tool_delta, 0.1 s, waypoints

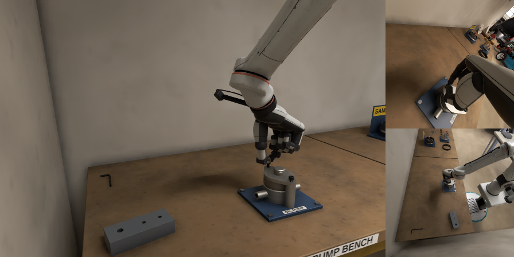R 217 304 717, 0 100 0, 75 0 66, 0, tips 24 52 155, 26 78 157, 10 64 89, -14 61 79, -32 60 72. Base. Camera 399, -1 26 97, 100 3 0

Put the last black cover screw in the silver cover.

R500500501500500501500t501510495i502489494m500500500r500500500l501500500 B500500500
